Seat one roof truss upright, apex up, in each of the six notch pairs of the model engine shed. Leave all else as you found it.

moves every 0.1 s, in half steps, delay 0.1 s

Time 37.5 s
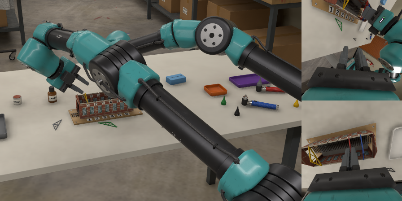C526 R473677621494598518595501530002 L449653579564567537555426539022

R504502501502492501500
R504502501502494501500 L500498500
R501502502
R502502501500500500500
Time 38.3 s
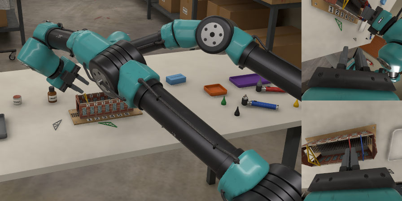C526 R473677621493598519594500533002 L449653579564567537555426539022

R500504500
hold
hold
R500500500
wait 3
R500500500500500500513
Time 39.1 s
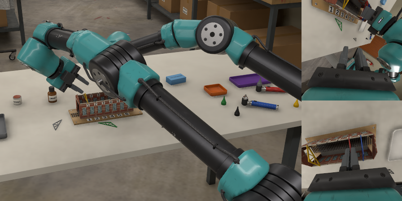C526 R473677621493598519594500533002 L449653579564567537554426539022

hold
hold
hold
R500492500 L507502506
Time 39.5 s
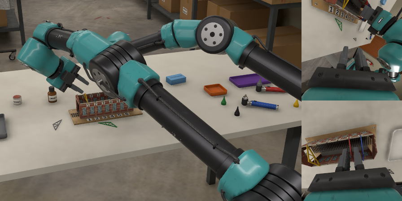C526 R473677621493598519594500533015 L449653579564567537554426539022

R500470500 L525502522
R507454496498500499508 L537502536
R525460486498504499500 L541500539
R545482474496510499523 L533500530
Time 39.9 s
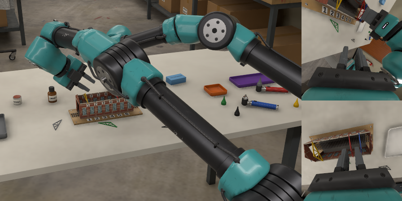C526 R474671620493598519594500533019 L454653584564567537555426539022

R570508460494516500500 L518500516
R588528448492520500530
R597536445490522499500
R598538443488522499528
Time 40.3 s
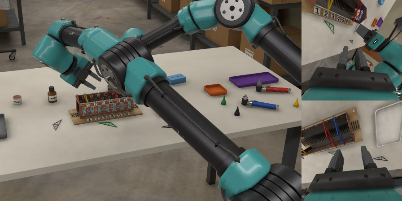C526 R488672612495599515597501523049 L458653588564567537554426539022

R598536443488522497500
R596536442488522497518
R596536442486522498500
R587534450486520498500
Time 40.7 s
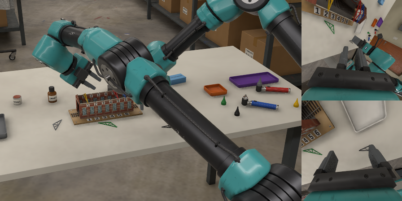C526 R509680600498600508600501506085 L458653588564567537554426539022

R568526459490516497500
R543516473494512498500
R520508487496506499500
hold
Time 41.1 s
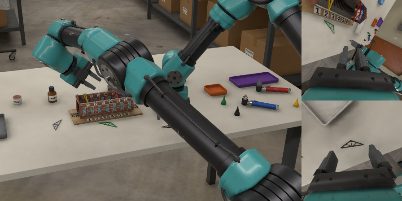C526 R525686590500600500600500492085 L458653588564567537554426539022

hold
hold
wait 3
R498518499
R497536497
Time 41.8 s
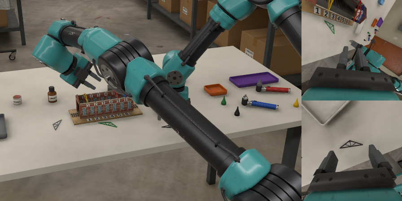C526 R525687590500600500600500492085 L458653588564567537554426539022

R497540497500502500500
R499530498
R501522498
R500514500
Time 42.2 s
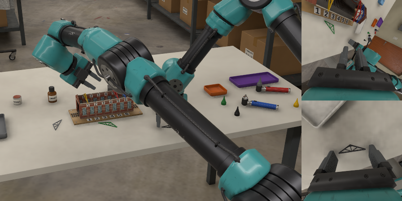C526 R524693590500600500600500492085 L458653588564567537554426539022

hold
hold
R500502500500500500487
hold
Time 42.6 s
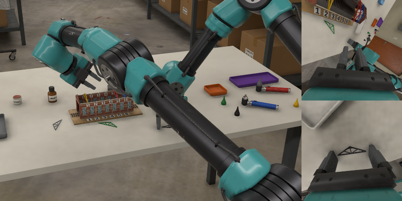C526 R524696590500600500600500492085 L458653588564567537554426539022

hold
R500502500
hold
hold
R499472502500498500496
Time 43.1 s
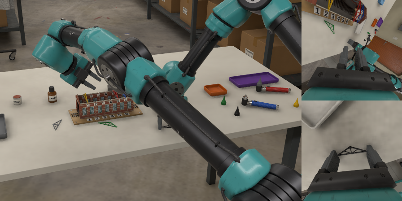C526 R524696590499600500600501492075 L458653588564567537554426539022

R494446505498492499500
R470444504494470507500
R446460501490446514500
R433468501489436518500
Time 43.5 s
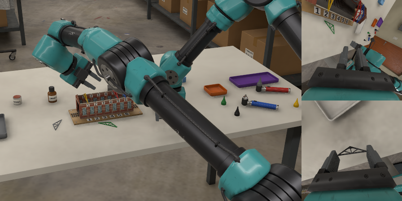C526 R520686590496600497600504508075 L458653588564567537554426539022

R429470500489432522500
R427470500490430526500
R429472500494430529500
R429472500496430534500
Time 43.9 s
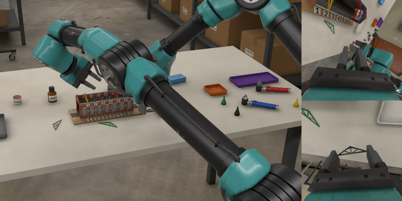C526 R504679590484598485581522555075 L458653588564567537555426539022

R427470500499432539500
R429470500502434544500
R431472501507434548500
R433472501510436551500 L504504499
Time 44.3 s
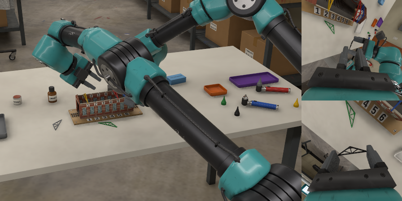C526 R489673590467590472534539586075 L458653588564567537555426539022

R435472500514440552500 L520520502
R442474500515448548500 L536534504
R456478502512460539500 L544538505
R470486502509472528500 L541536503
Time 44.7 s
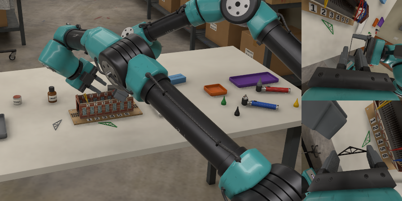C526 R475667590450578463483532593075 L464658589564567537554426539022

R485494500504486514500 L534530504
R496500499501496504500 L527520501
L515510500
L504502501
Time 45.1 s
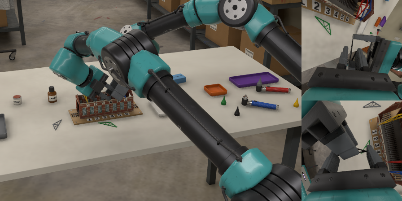C526 R473666590446574461471528592075 L470664589564567537554426539022

hold
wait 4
L498502499500500500491
L498502499500500500478
L498502499
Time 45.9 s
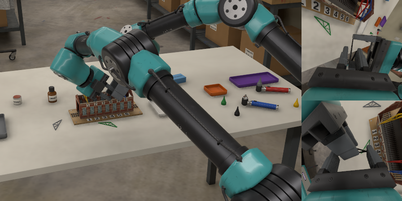C526 R473666590446574461471528592075 L470664589564567537554426539019

hold
hold
hold
hold
R500500500500500500511
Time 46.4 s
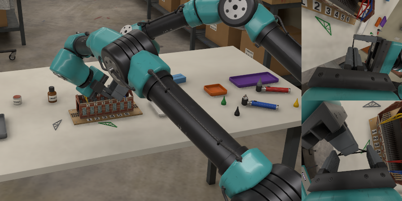C526 R473666590446575461471528592075 L470665589564567537554426539002

hold
hold
hold
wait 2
R514484510497502497500 L480502503498502506500
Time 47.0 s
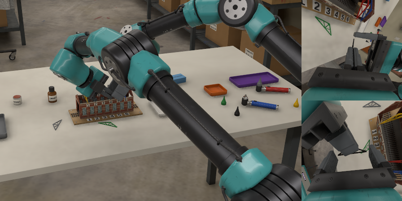C526 R473666590446575461471528592086 L470665589564567537554426539002

R530468519493510494492 L463504506497502516500
R545466524482528484500 L465506521494502529500
R552474523469546472500 L474506538492502541500
R557478525460556465492 L478506548492504548500
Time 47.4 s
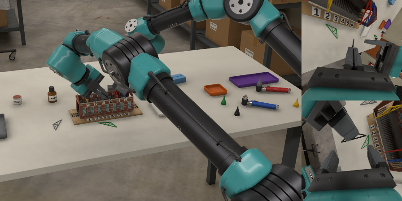C526 R477661593446575461478532592079 L465665590559573536561431540002

R560476524457562462500 L475504549494504550500
R561478526457564461492 L473504550498504551500
R560478524459562461500 L473502550499506552500
R558478523463560464492 L475502551501508552500
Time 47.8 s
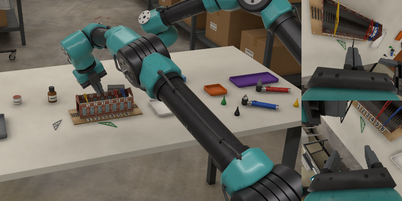C526 R492656599450577461535560572062 L459666601527592530583462540002

R554480522466556467500 L475504551506508552500
R539484516474542476492 L479514542507506542500
R526490510482528482500 L487528532504506530500
R513494506490514491492 L492538519
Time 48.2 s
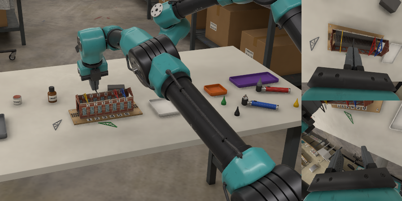C526 R503652603452579461572561534046 L453668611495595531593493535002

R503500503497504497500 L498540506503502505500
R500502500500500500492 L498524499501500502500
hold
R500500500500500500492
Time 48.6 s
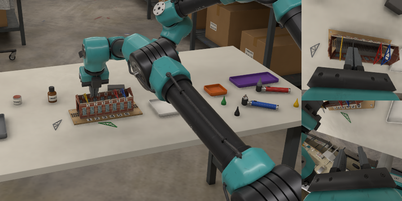C526 R505651604453579461576559527030 L452675613489594532594499533002

hold
hold
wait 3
L500504500
L500512500496498499500
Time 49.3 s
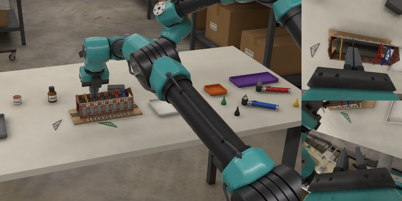C526 R505651604453579461576559527022 L452675614489594532594500533002

L500514500494498498500
L500510500
L500506500500498500500
L500506500500496500500
